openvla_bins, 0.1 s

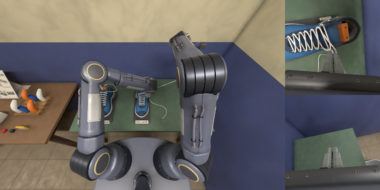R 316 -142 587, 63 52 57, -14 80 -58, 3. L 43 -22 789, -5 14 99, 29 -94 15, 3. Base. Head 0 54. Camera 803, 0 -59 -81

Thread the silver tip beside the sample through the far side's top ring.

128 128 128 128 128 128 0 128 128 127 128 128 128 14 128 128 128 128 128
